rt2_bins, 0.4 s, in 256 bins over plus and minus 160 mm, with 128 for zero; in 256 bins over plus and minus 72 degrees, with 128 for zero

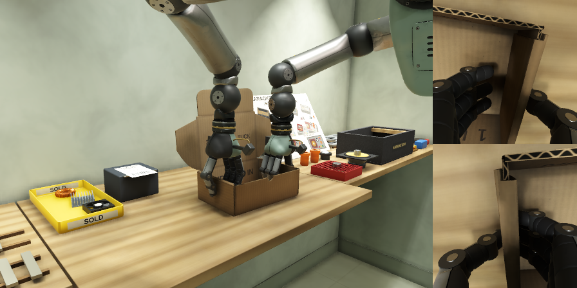R 506 -68 26, 1 -2 -100, 4 100 -2, 4, tips 0 -5 140, 23 16 145, 0 16 145, -23 17 145. L 513 158 51, 1 6 -100, -4 100 6, 30, tips 0 25 145, 23 -22 146, 0 -23 146, -23 -24 147. Base. Camera -105 673 321, 76 -62 -19, -63 -78 0

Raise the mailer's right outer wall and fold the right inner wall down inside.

0 128 128 127 128 128 128 255 128 129 127 128 126 127 128 127 127 128 127 127 129 129 127 128 128 128 195 128 128 128 128 128 128 128 128 128 128 128 128 128 128 128
